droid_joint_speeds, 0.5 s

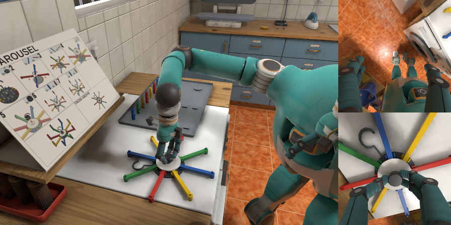R joints 109 74 -74 104 -82 89 29, 513 -232 43, 0 -1 -100, -90 -44 0, 22, tips 0 -20 145, 12 18 146, -12 19 146. L joints 117 64 -43 124 -59 112 6, 346 136 206, 0 0 -100, 0 -100 0, 126, tips 0 75 145, 12 -74 147, -12 -74 147. Torso joints 383. Base. Camera 807 272 589, -43 -73 -54, -86 51 -1

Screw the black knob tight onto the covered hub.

[0.08, 0.03, -0.08, 0.00, 0.04, -0.03, 2.12, 0.94, 0.000, -0.003, 0.001, 0.000, 0.002, 0.002, 0.000, 0.002, 0.000, 0.03, 0.00, 0.01, -0.01, 0.01, 0.01, 0.01, 0.00, 0.000, 0.000, 0.000, 0.000, 0.000, 0.000, 0.000, 0.000, 0.000, -0.007, 0.000, 0.000, 0.000]
